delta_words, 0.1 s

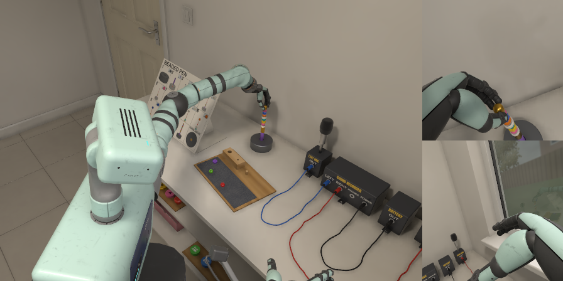R 151 543 332, 45 44 78, 90 -21 -39, 81, tips 13 -10 103, 18 89 104, 3 90 105. L 222 770 1218, 27 94 -20, -59 -1 -81, 14, tips 14 -26 104, 20 -51 104, 5 -53 105. Base. Camera 981, 0 62 79, 100 0 0

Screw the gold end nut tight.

R right 0 L right 1 near 2 ccw 22 close 1t500499500i500500500m500500500 B500500500
